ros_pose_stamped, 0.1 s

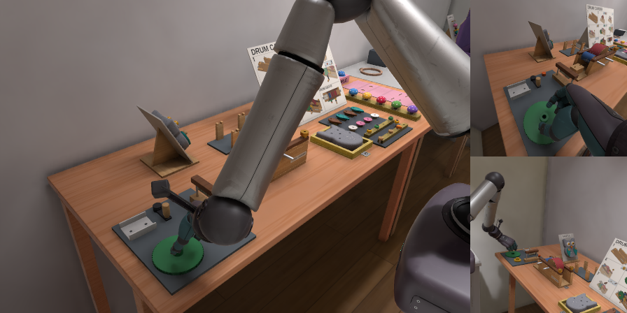R 521 235 48, 44 26 -86, 50 -86 0, 20, tips 15 22 124, 15 71 125, 6 43 74, -10 40 67, -21 39 60. Base. Camera 99 561 556, 55 -65 -52, -76 -65 0
pose: {position: {x: 0.5211, y: 0.2348, z: 0.0483}, orientation: {x: -0.930, y: -0.251, z: -0.257, w: 0.071}}
gripper: {position: 0.0202}
thumb: {thumb_x: 0.0150, thumb_y: 0.0220, thumb_z: 0.1243}
index: {index_x: 0.0154, index_y: 0.0714, index_z: 0.1253}
middle: {middle_x: 0.0063, middle_y: 0.0431, middle_z: 0.0739}
ring: {ring_x: -0.0099, ring_y: 0.0402, ring_z: 0.0665}
little: {little_x: -0.0210, little_y: 0.0387, little_z: 0.0598}
base: {forward: 0.0000, left: 0.0000, turn_left: 0.000}

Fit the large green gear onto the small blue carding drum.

pose: {position: {x: 0.5218, y: 0.2333, z: 0.0453}, orientation: {x: -0.930, y: -0.251, z: -0.258, w: 0.069}}
gripper: {position: 0.0203}
thumb: {thumb_x: 0.0149, thumb_y: 0.0223, thumb_z: 0.1243}
index: {index_x: 0.0145, index_y: 0.0714, index_z: 0.1257}
middle: {middle_x: 0.0063, middle_y: 0.0431, middle_z: 0.0738}
ring: {ring_x: -0.0099, ring_y: 0.0402, ring_z: 0.0667}
little: {little_x: -0.0206, little_y: 0.0387, little_z: 0.0598}
